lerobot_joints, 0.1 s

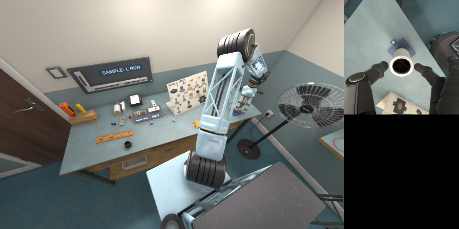R joints 41 49 -37 88 34 53 141, 380 -678 132, 0 -1 -100, -64 76 -1, 68, tips 0 -47 176, 30 115 164, 0 44 178, -30 115 164. Torso joints 564. Base. Camera 8 170 858, 55 -27 -79, -43 -90 0
{"j1.pos": 41.0, "j2.pos": 49.4, "j3.pos": -36.8, "j4.pos": 88.4, "j5.pos": 34.4, "j6.pos": 53.4, "j7.pos": 140.9, "grip.pos": 45, "thumb_x.pos": 0.0, "thumb_y.pos": -47.3, "thumb_z.pos": 175.9, "index_x.pos": 30.3, "index_y.pos": 115.1, "index_z.pos": 164.1, "middle_x.pos": 0.0, "middle_y.pos": 44.1, "middle_z.pos": 178.1, "ring_x.pos": -30.3, "ring_y.pos": 115.2, "ring_z.pos": 164.1, "t1.pos": 563.8, "forward.pos": 0.0, "left.pos": 0.0, "turn_left.pos": 0.0}

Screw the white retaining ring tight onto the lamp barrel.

{"j1.pos": 44.3, "j2.pos": 47.8, "j3.pos": -31.6, "j4.pos": 88.3, "j5.pos": 29.6, "j6.pos": 52.0, "j7.pos": 120.5, "grip.pos": 45, "thumb_x.pos": 0.0, "thumb_y.pos": -47.6, "thumb_z.pos": 175.9, "index_x.pos": 30.3, "index_y.pos": 122.1, "index_z.pos": 159.1, "middle_x.pos": 0.0, "middle_y.pos": 44.6, "middle_z.pos": 178.1, "ring_x.pos": -30.3, "ring_y.pos": 123.2, "ring_z.pos": 158.1, "t1.pos": 563.8, "forward.pos": 0.0, "left.pos": 0.0, "turn_left.pos": 0.0}
